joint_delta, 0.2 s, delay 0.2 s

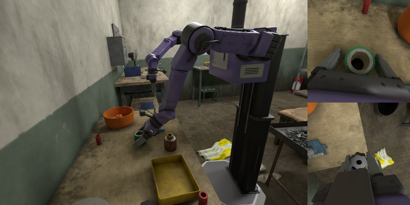R joints 117 32 47 97 92 73 -151, 521 -168 965, 0 0 -100, 1 -100 0, 42. L joints 105 16 14 95 -6 42 143, 612 236 824, 75 -1 -67, -2 -100 0, 88. Torso joints 810. Camera 494 865 1246, 3 -94 -34, -100 -1 -7

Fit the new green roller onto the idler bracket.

R500500500500500500500490 L500500500499501499500463
